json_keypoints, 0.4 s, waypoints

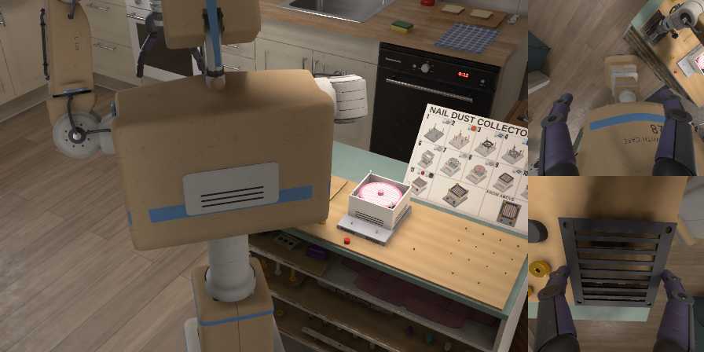R 441 -180 26, 0 0 -100, -69 72 0, 126, tips 0 -76 145, 0 75 145. L 275 73 559, 0 0 -100, 0 -100 0, 126, tips 0 75 146, 0 -74 147. Base. Camera -1074 140 1148, 81 -17 -56, -22 -97 -2
{"right": {"points": [440.8, -180.1, 145.7, 491.0, -233.4, 25.8, 390.3, -127.5, 25.6], "thumb": [0.0, -76.0, 145.1], "index": [0.0, 74.9, 145.4]}, "left": {"points": [275.3, 72.8, 678.5, 275.0, 0.0, 558.4, 275.0, 146.1, 558.6], "thumb": [0.0, 74.6, 146.0], "index": [0.0, -74.0, 146.6]}, "base": [0.0, 0.0, 0.000]}

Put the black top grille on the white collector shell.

{"right": {"points": [439.6, -180.6, 156.0, 487.3, -231.3, 35.9, 391.1, -130.2, 36.1], "thumb": [0.0, -54.0, 151.1], "index": [0.0, 42.2, 151.4]}, "left": {"points": [275.6, 72.8, 678.5, 275.2, 0.0, 558.3, 275.2, 146.1, 558.6]}, "base": [0.1, 0.0, 0.000]}
